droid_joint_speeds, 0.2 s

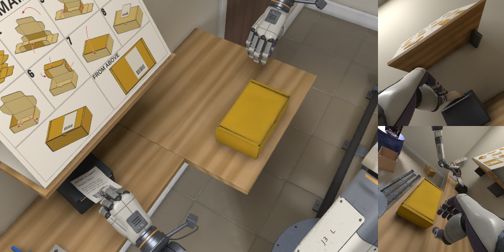R joints 27 48 -38 97 96 -69 -67, 464 -190 964, 1 17 -98, 2 98 17, 30, tips 15 25 124, 22 70 125, 4 70 125, -12 70 122, -27 72 109. L joints 15 50 -53 65 60 55 0, 591 396 931, 91 -17 -38, -37 7 -92, 0, tips 14 -39 124, 23 -48 125, 6 -52 125, -10 -43 56, -22 -42 51. Torso joints 842. Base. Camera 176 699 1809, 32 -52 -79, -85 -53 0

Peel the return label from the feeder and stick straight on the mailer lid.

[-0.01, 0.01, 0.00, 0.03, 0.00, 0.01, 0.01, 0.68, 0.000, 0.000, 0.000, 0.000, 0.000, 0.000, 0.000, 0.000, 0.000, 0.000, 0.000, 0.000, 0.000, 0.000, 0.000, -0.39, 0.47, 0.05, 0.78, 0.42, 0.07, -0.41, 1.00, 0.000, 0.000, 0.000, 0.005, -0.006, 0.004, 0.000, 0.000, 0.000, 0.000, 0.000, 0.000, 0.000, 0.000, 0.000, -0.002, 0.000, 0.000, 0.00]
